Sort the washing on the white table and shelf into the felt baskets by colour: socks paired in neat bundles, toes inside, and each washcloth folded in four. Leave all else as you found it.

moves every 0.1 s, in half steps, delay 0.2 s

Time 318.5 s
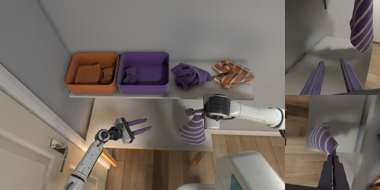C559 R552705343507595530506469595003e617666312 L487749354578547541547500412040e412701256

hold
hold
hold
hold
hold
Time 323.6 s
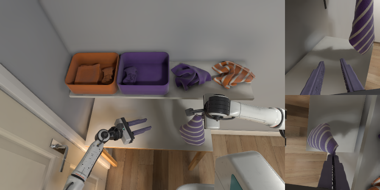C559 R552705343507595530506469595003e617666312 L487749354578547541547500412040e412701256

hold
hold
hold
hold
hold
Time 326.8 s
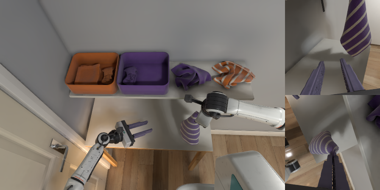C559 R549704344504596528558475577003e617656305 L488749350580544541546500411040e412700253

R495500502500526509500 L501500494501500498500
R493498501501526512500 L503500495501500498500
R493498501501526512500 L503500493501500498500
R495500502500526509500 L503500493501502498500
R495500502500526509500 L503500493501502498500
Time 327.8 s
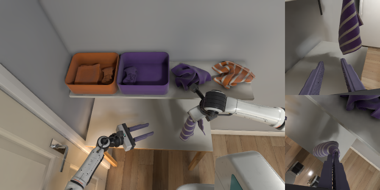C559 R545704345501596528592488537003e615654304 L490749346582540541545500411043e412699250

R493500501497526510500 L503500493502500496500
R494500499497526510500 L503500493
R496500500497526510500 L502500492
R495500502498526508500 L502500492501502498500
R495498502498528508500 L503500495
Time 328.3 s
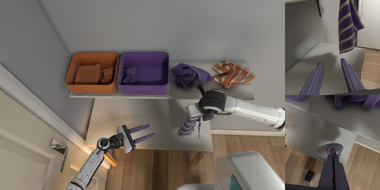C559 R544704345499596527599498513003e615653303 L491749344583538541544500410043e412699249

R493498501499526511500 L503500495501500498500
R496500500499526511500 L503500493501500498500
R496500500497526510500 L503500493
R495500502497526510500 L503500495501502498500
R495500502498526508500 L501500494
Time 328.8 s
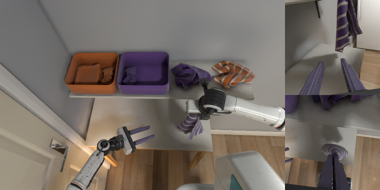C559 R542704345496597526599507487003e614653303 L491749343584536541544500410043e412699248

R495500502498526508500 L502500492501500498500
R493500501497526510500 L504500491501500498500
R494500499499526511500 L503500493501500498500
R496500500500526509500 L503500495501500498500
R495500502498526508500 L501498494501502498500
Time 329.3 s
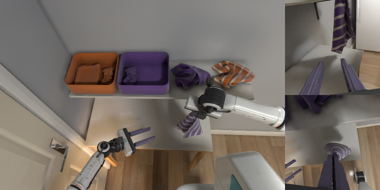C559 R541704346494597525592515463003e614652302 L492749340585535540543500410043e412699247

R493500501497528510500 L501500494501502498500
R493500501497526510500 L503500495501500498500
R495500502497526510500 L503500493501500498500
R495500502497526510500 L503500493
R495500502498526508500 L503500493501502498500
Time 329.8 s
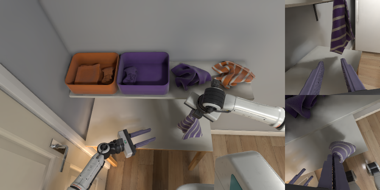C559 R539704346492597525577522441003e614651302 L493748339585533540543500410043e412698246

R496498500498524508500 L503500493
R496500500498520508500 L501500494501500498500
R497500501499516506500 L502500496
R497500501500512504500 L501500498
hold
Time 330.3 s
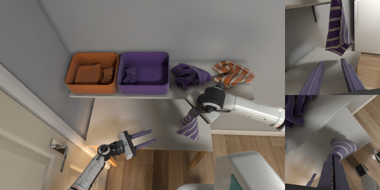C559 R538704346490596525560526425003e614650301 L493749337586531540542500409043e412698245

hold
hold
hold
hold
hold
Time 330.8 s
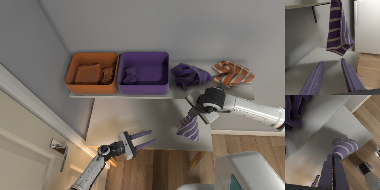C559 R538704346489596526557527422003e614650301 L493749337586531540542500409043e412698245

hold
hold
hold
hold
hold
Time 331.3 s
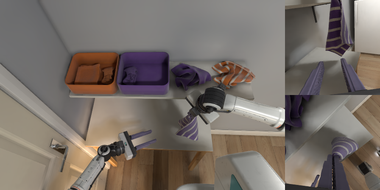C559 R538704346489596526557527423003e614650301 L493749337586531540542500409043e412698245

hold
hold
hold
hold
hold
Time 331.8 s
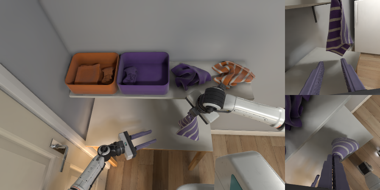C559 R538704346489596526557527423003e614650301 L493749337586531540542500409043e412698245

hold
hold
hold
hold
hold
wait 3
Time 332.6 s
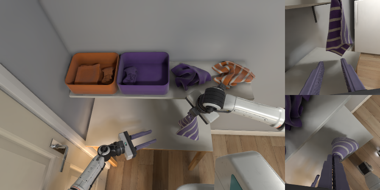C559 R538704346489596526557527423003e614650301 L493749337586531540542500409043e412698245

hold
L513504502500502500500
L525508503500506500500
L537510507499508502500
L545512508498508504497
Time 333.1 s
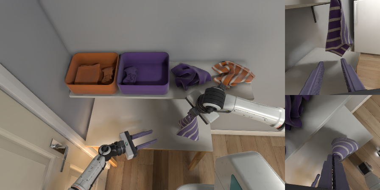C559 R538704346489596526557527423003e614650301 L496749337587531538540500408043e412699247

L550514507498510504497
L549514508498510504500
L549514508500508504500
L548514507500508504500
L543512507498508504500
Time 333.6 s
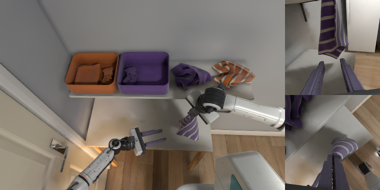C559 R537704346489596526557527423003e614650301 L509753340589535530532500405040e413703259

L536512508498506504500
L529508505499506502500
L521506502499504502500
L511504501
hold
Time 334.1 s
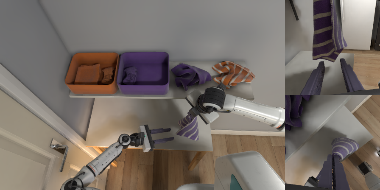C559 R537704346489596526557527423003e614650301 L519756341590537524526500403040e415707269

hold
L501494498504506502497
L502486496507512503500
L504480497509518504500
L504476495512520503500
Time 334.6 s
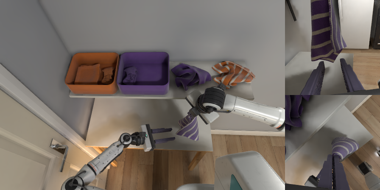C559 R537704346489596526557527423003e614650301 L520755341590538521521503402040e415707270

L505474494513522504500
L505476494513522506500
L504474495511522505500
L504478495511522505500
L512488497510516503500
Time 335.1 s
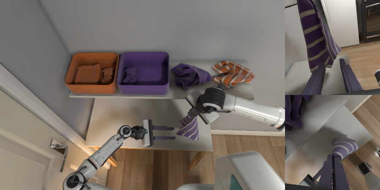C559 R538704346489596526557527423003e614650301 L521748339591541506501514401037e416707275

L521500497504508502500e507496521
L527508500
L529512501
L525514499
L522510500
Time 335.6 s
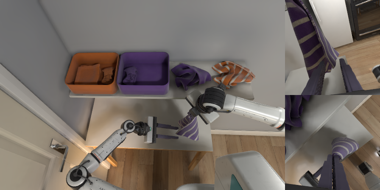C559 R538704346489596526557527423003e614650301 L526748339590543501492518402037e419707281

L518508500
L513506502
L506504501
hold
hold
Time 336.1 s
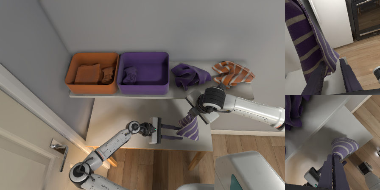C559 R538704346489596526557527423003e614650301 L531750339591542501492518402037e420708283

hold
L500500500503500499487
hold
L498498499500500500500
hold
L500500500
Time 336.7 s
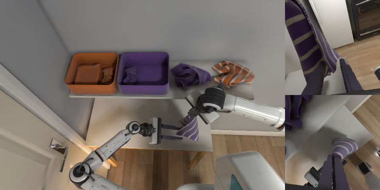C559 R537704346489596526557527423003e614650301 L531750339591542501493519402025e420708283

hold
L500500500500500500488
L500500500
hold
hold
hold
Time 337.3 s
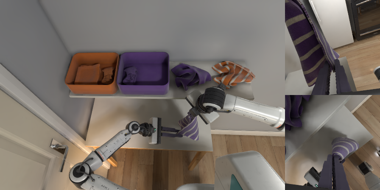C559 R538704346489596526557527423003e614650301 L531750339591542501493519402012e420708283

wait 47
L500500500500500500497
hold
hold
hold
hold
hold
L500500500500500500497
hold
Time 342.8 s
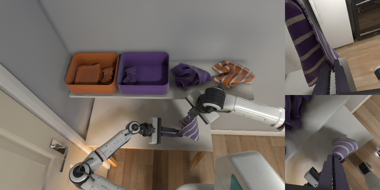C559 R538704346489596526557527423003e614650301 L531750339591542501493519402009e420708283

hold
hold
L500500500500500500497
hold
hold
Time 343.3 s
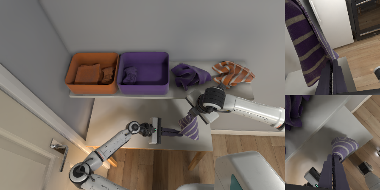C559 R537704346489596526557527423003e614650301 L531750339591542501493519402003e420708283

L500500500500500500507
R503500499501498498500 L498498499499500502500
R505500498502490496500 L496496500500500504500
R510498498500480496500 L493494501501498507500
R512498497501474494500 L489492499502496510500
R515500496502470492500 L487490498502498510500
R516500494503470490500 L487488498502498510500
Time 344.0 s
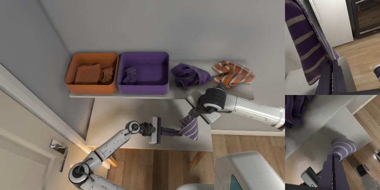C559 R539704346489596525566526429003e616651302 L529749339589546502493519402004e419707282

R515500496503470490500 L487488498501498512500
R513498495503468490500 L487490500501498512500
R513500495502468492500 L487490500501498512500
R513502495502470492500 L487490498501498512500
R513504495503470490500 L487490500501496512500
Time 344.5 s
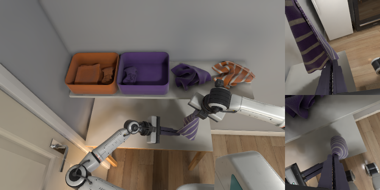C559 R543704345490597524586520453003e619652302 L526746339583555505493520402004e418704280

R513504495503470490500 L485490499502496510500
R513504495503468490500 L486490498502498510500
R513502495503468490500 L487490498501498512500
R512502494503470490500 L487490500501498512500
R512506494503470490500 L485492499503498512500
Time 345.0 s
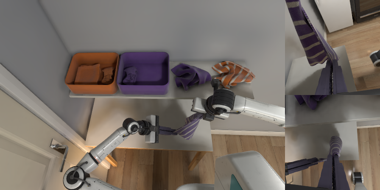C559 R546705343491597524597513481003e622654303 L522743338577563508494521402004e418701279

R512506494503470490500 L485492499503498512500
R511506496503470490500 L487490498501498512500
R511506496503470490500 L486490498501498512500
R513506495503470490500 L485492499501498512500
R513508495503470490500 L485490499502496510500
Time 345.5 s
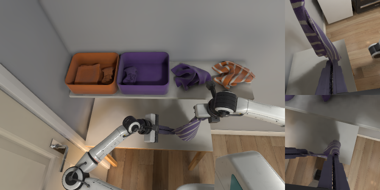C559 R549707342492597523599505511003e625656304 L519740338569571511494522403004e418699279

R511508496503470490500 L485492499501496512500
R511508496503470490500 L483492498501498512500
R512510494503470488500e508500497 L483492498501498512500
R512510494503470488500 L485490499501498512500
R512510494503470488500 L485490499501498512500
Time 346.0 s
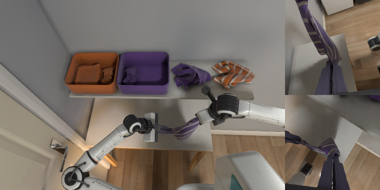C559 R551710340493597523592498540003e627658305 L515737338561578515494523403004e418697280

R511512496503470490500 L483492498503498512500
R509512495503470490500 L483492498503498512500
R510512494503470488500 L483490498501498512500e505484504
R509514495503470488500 L483490498501498512500
R509516495503472488500 L485490499501496512500
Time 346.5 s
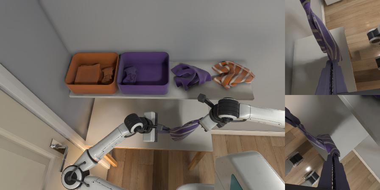C559 R552713339493597524575489565003e629661306 L511734338552584518494524403004e419694281

R507516495503472488500 L485492499501498512500
R507516495503470488500 L483490498501498512500
R505516494503470490500 L485488499501498512500
R502518492503470490500 L487488498501498512500
R499520493503470490500 L487490498501498512500
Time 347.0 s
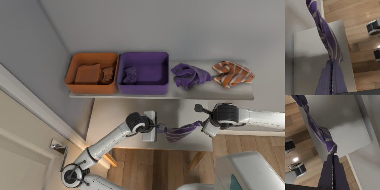C559 R554718337495597525551481584003e631663307 L507731338542589520494525403004e420691283

R497520492501470489500 L487490498503498512500
R498520495503468490500 L487488500503496512500
R498520495502470492500 L487490500502496510500
R499518493501474494500 L489492499500498509500
R498514495501480494500 L491492500501500507500
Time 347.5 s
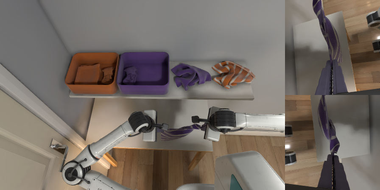C559 R553723335496596526522475594003e630666309 L504728338531592523494526404004e422688285

R499510497501484494500 L493494501502498505500
R499506497502490496500 L494496499500498504500
R501504498501496498500
hold
hold
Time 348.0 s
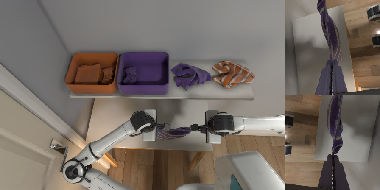C559 R553726334496596527507474596003e630667310 L502726338526594523494526404004e423687286

hold
hold
hold
hold
hold
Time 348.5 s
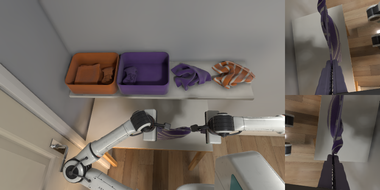C559 R553726334496596526507474596003e630667310 L502726338526594523494526404004e423687286

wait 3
R500500500499500502500
R497506501498498508500 L503496499499500502500
R497516501498496514500 L506490501497500505500
R495524502496496522500 L508482502497498507500
R492528503497494530500 L511478501494498508500
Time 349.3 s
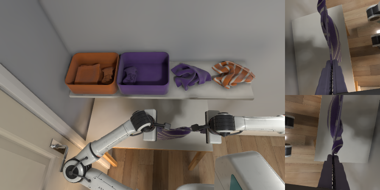C559 R552727334492596525507475597003e634670310 L502726337525594523493525403004e424686288

R490528502496492531500e560548491 L511478501493498510500
R490528502496494531500 L513478502493498510500
R490528502495494533500 L513478502494498508500
R490528502495492533500 L513478502496498509500e528468520
R490528502496494531500 L512480499493498510500
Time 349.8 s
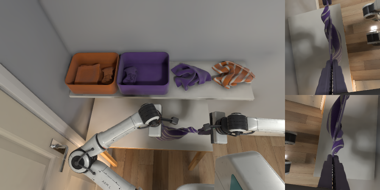C559 R550735335464591521508481598003e649684308 L505720338516597517493518402004e431679296

R486526502494494530500 L512478499493498510500
R479524503493494532500 L513478500493500510500
R472520502493496532500 L515476501493500510500
R470520501493498532500 L515476501492498512500
R470518503495498533500 L516476499492498512500e540464513
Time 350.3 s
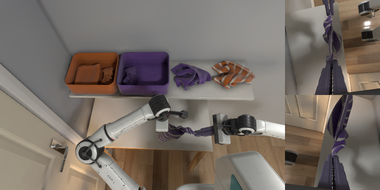C559 R546742335437576513507488599003e660701303 L509714338507599511493511401004e440671302

R470518503495498533500 L516476499493500510500e540456504
R470518503493498532500 L515476501493500510500e539456501
R474516503493498528500 L513478500493500510500e539462503
R479514503495498524500 L513482500494500508500e535470501
R481512502497500521500 L509486500497500507500e527478500
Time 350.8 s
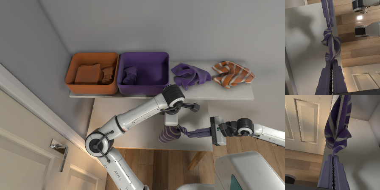C559 R537747336416554508507497600003e662717299 L513707338496600504493503400004e452661304

R488508503498500514500 L506488501497500505500e519482498
R493502501
R498502499499500502500
hold
hold
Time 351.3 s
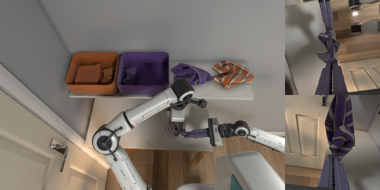C559 R534749337410542506507500600003e661724297 L515704338491600501493500400004e456657304

hold
L500498500
hold
R500502500500500500535
hold
